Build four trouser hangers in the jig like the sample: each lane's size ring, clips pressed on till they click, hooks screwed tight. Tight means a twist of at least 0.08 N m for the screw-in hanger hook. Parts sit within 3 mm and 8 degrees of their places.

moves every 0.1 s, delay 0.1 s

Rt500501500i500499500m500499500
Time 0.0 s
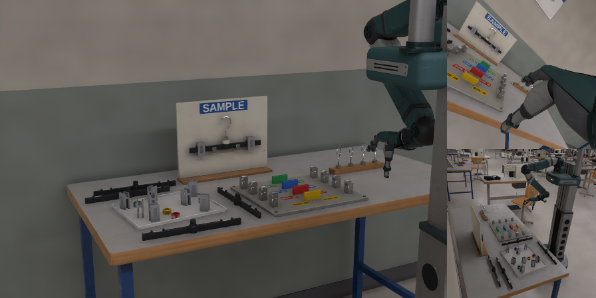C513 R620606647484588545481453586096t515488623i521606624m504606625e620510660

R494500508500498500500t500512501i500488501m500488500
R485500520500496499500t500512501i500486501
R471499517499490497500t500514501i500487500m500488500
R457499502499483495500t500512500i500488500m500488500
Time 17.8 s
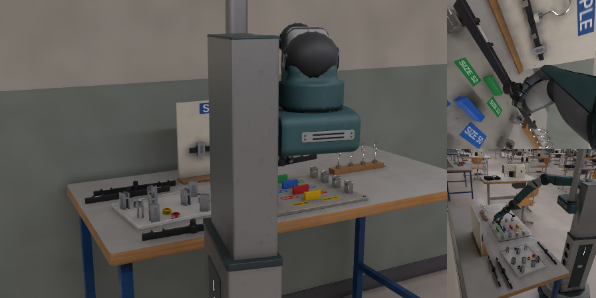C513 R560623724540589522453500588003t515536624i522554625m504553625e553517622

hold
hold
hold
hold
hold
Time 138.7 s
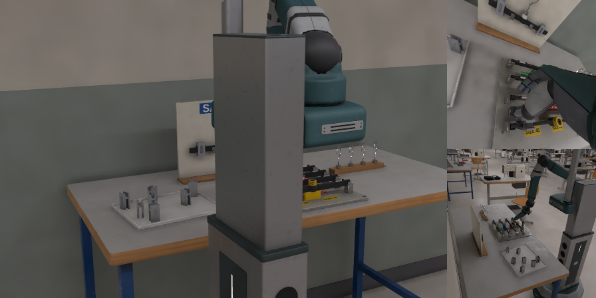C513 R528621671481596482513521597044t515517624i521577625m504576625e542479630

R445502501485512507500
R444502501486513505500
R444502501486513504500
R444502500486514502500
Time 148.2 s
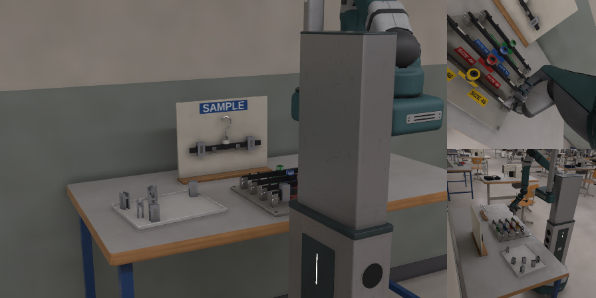C513 R597612686521598496464511593015t514527624i521556625m505557624e601470652

R501518502
R500522500
R500522500
R500522499
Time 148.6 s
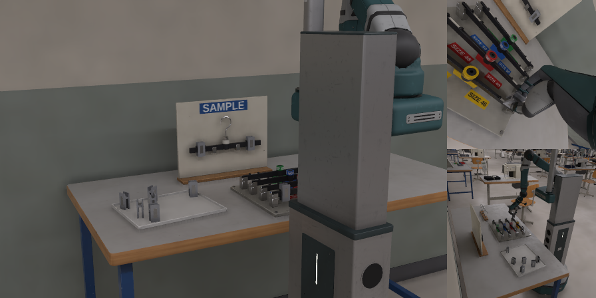C513 R597621686520598496465511593015t514527624i521556625m505557624e601478657

R500521499
R500518499
R500513500
R498507499
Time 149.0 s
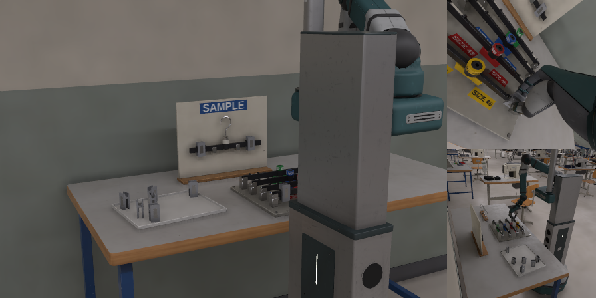C513 R597629686520598496465511593015t514527624i521556625m505557624e601486661

R497502499501499500500
hold
hold
hold
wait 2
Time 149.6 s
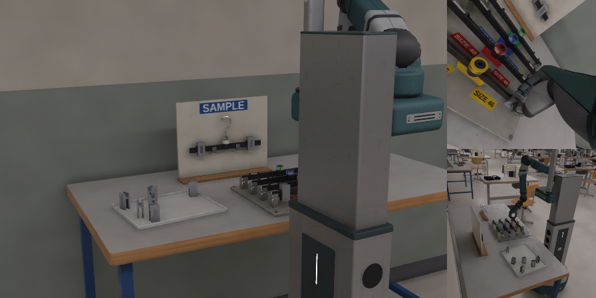C513 R597630686520598497465510593015t514527624i521556625m505557624e600486662

Rt501510498i500493498m500497499
Rt501500500i500499500m500499500
Rt500498500i500502500m500502500
Rt500496500i500504500m500504500
Rt500491500i500514499m500513500
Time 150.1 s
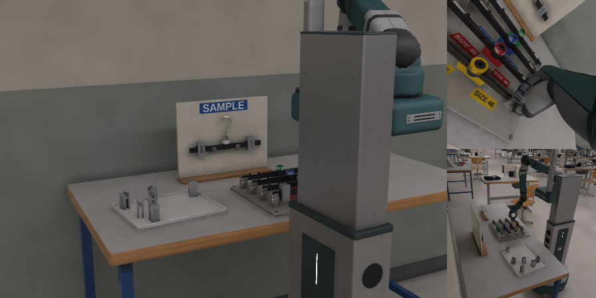C513 R597630686520598497465510593020t515524624i521558626m505560624e600486662

Rt500488500i500519499m500516500
Rt500495500i500514500m500512501
hold
Rt501502500m499502500
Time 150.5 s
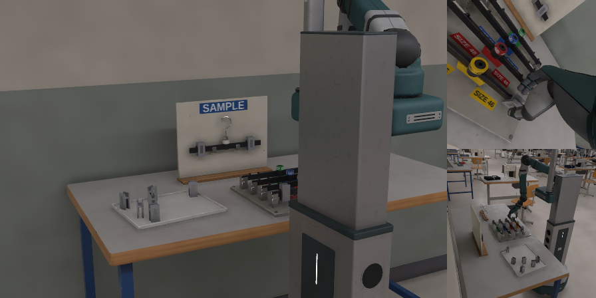C513 R597630686520598497465510593045t515516624i521576626m505575625e600486662

hold
R500494500t500501500
R500484499m500501500
R501480503501505503500
R502485510502515509500
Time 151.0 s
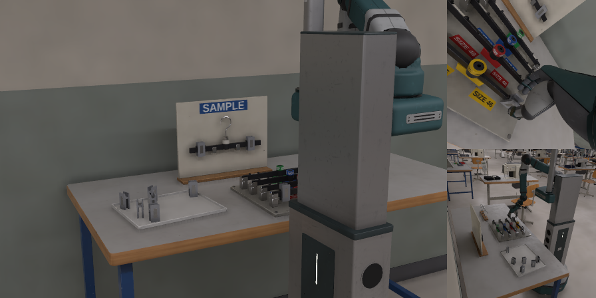C513 R597625686520598497465510593044t515517624i521576626m504576625e600481659

R503492514503520512500
R504497514504520513500
R503502510504515509500
R502507504502507504500
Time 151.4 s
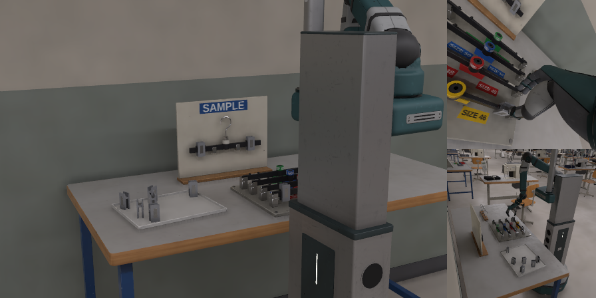C513 R597623692502600499491501600044t515517624i521576626m504576625e603482660

R501509500
R500509500
R500508500
R500508500
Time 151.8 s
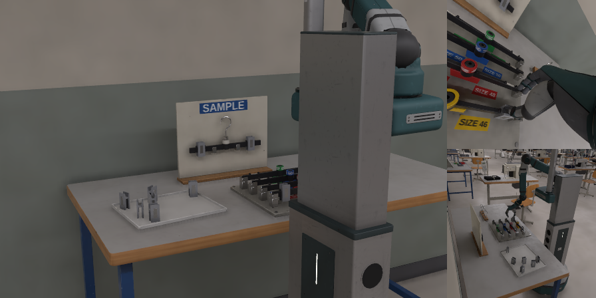C513 R597626692500600500495500600044t515518624i521576626m504576625e603485661

R500509499
R500512499
R500512499t500500501
hold
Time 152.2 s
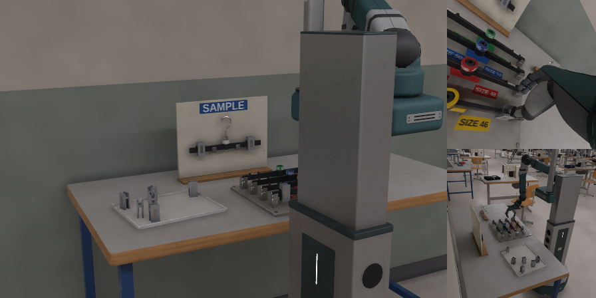C513 R597627692500600499495501600044t515517623i521576626m504576625e603486662

hold
hold
R499505499
R500497500t500499502
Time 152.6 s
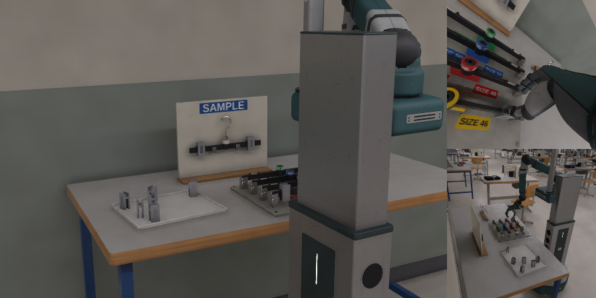C513 R598627692500600498495502600042t516519624i521576626m504576625e603486661

R501486501502498499500
R504477503500495496500t499498501
R514482509497488489500t499500500
R524492516493480483500t500501499
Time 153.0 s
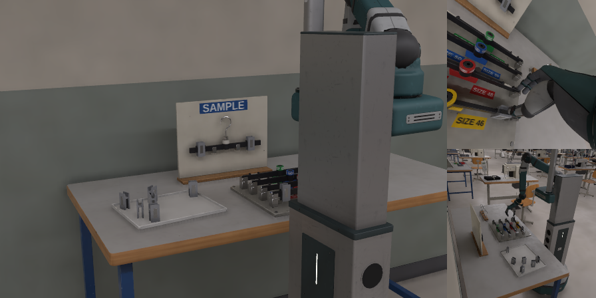C513 R599620693505600498489503599045t515517626i521576626m504576625e605478658

R528498520491476481500t500501499
R529499519491474482500
R530500517491473483500
R530500517490473484500
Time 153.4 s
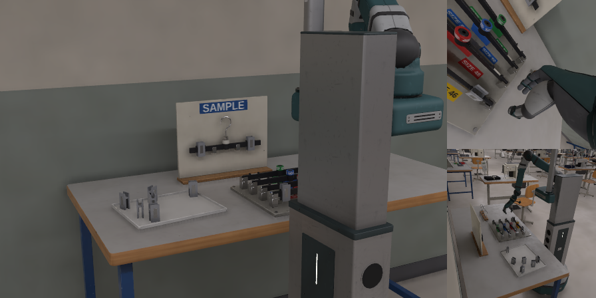C513 R613619701534594492457523588044t515518625i521576626m504576625e610478658

R530500518490472486500
R531500518490471487500
R531500517489471489500
R531500517489471490500
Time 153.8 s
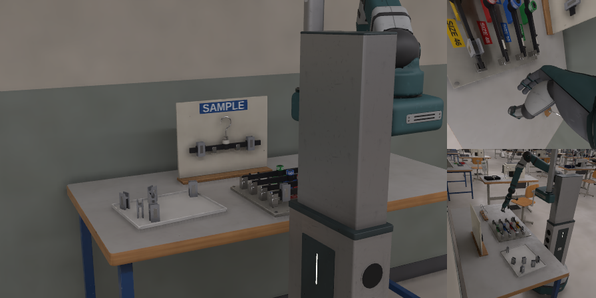C513 R626619709555584497433546558044t515518625i521576626m504576625e616482659

R532500517490471492500
R533500517490471493500
R533500516490470494500
R533499516490469496500
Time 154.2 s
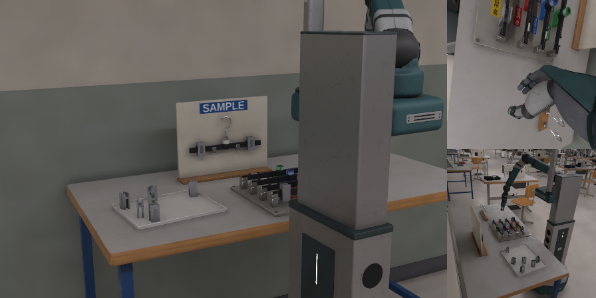C513 R641619716563577511422561516044t515518625i521576626m504576625e622488661

R533499516490470497500
R532499516490471499500
R529499514492474500500
R523499511494479501500
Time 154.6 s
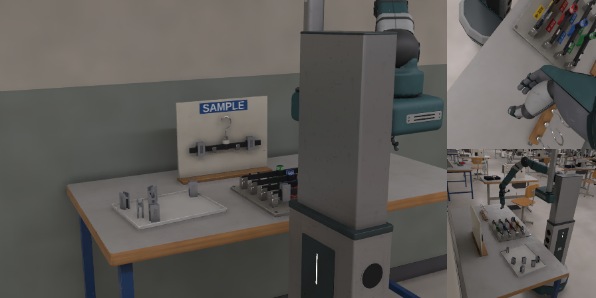C513 R654618724557578526427562472044t515518625i521576626m504576625e629496663

R513499506497488501500
R504500502
R500500500500500500500
hold
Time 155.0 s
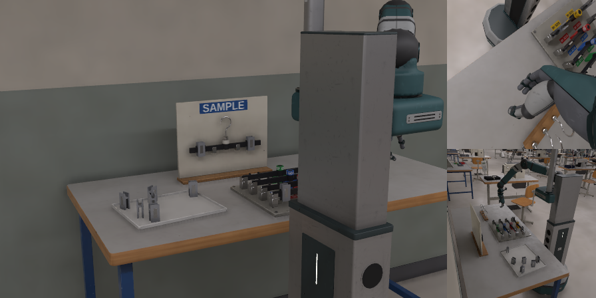C513 R659618726552580531432560459044t515518625i521576626m504576625e631499663

hold
hold
B500500504
B501500511
B501500520
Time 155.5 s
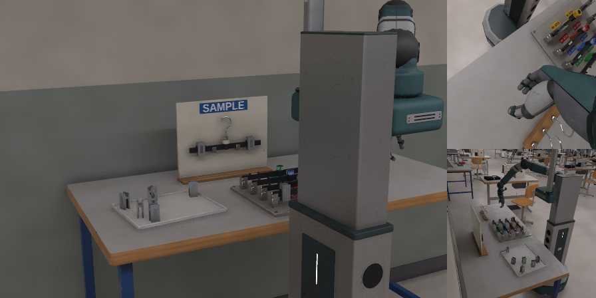C513 R657618727551580531432560458044t515518625i521576626m504576625e630499663

R499500501 B502500529
B502500536
R499500500 B502500543
B503500550
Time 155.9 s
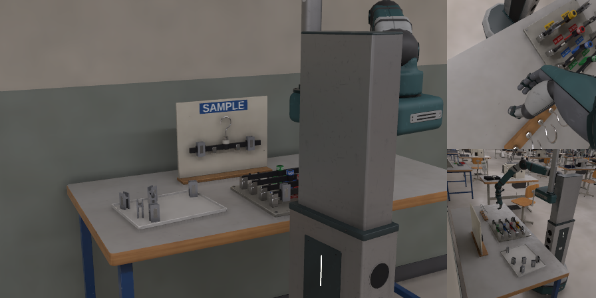C513 R642618733548580536437560451044t515518625i521576626m504576625e621499667

B503500556
R499500500 B503500562
B504500567
B504500572
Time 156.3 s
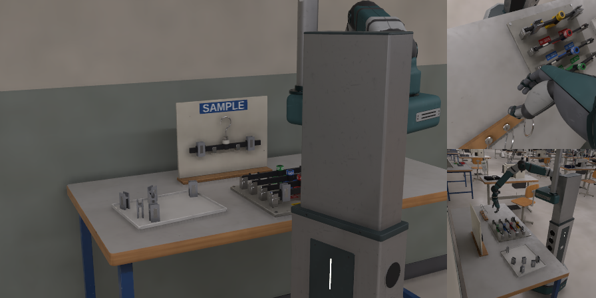C513 R613618740540580545447560440044t515518625i521576626m504576625e606499671

B504500575
B504500578
B505500581
B505500583
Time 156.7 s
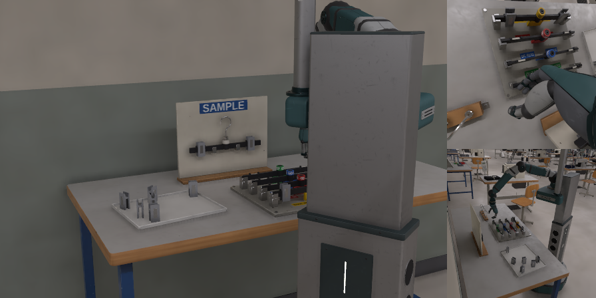C513 R575618741529580553462560430044t515518625i521576626m504576625e585499672

R500500500 B505500583
B505500583
B504500581
B504500580
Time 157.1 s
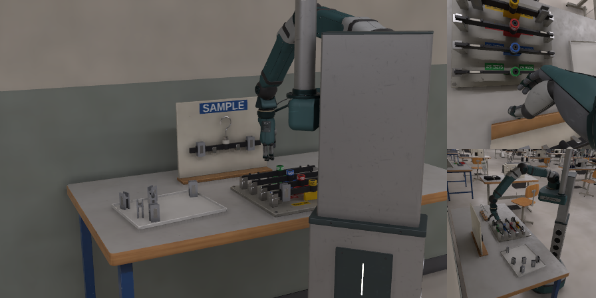C513 R537619732515580558481560422044t515518625i521576626m504576625e563499668

B504500577
B505500573
B504500569
B504500565
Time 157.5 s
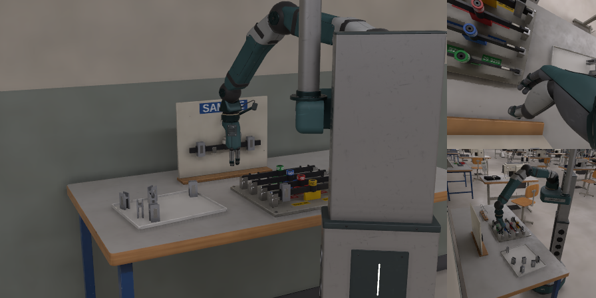C513 R505619717501580560499560420044t515518625i521576626m504576625e545499660

B503500559
B503500553
R501500501 B503500545
B503500538
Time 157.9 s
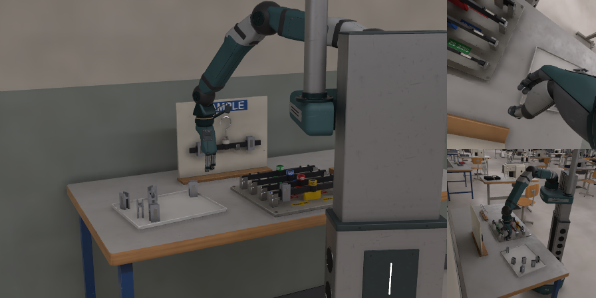C513 R485618701491580559512560421044t515518625i521576626m504576625e533499651

B502500530
B501500523
R501500500 B501500515
R502500501 B500500507
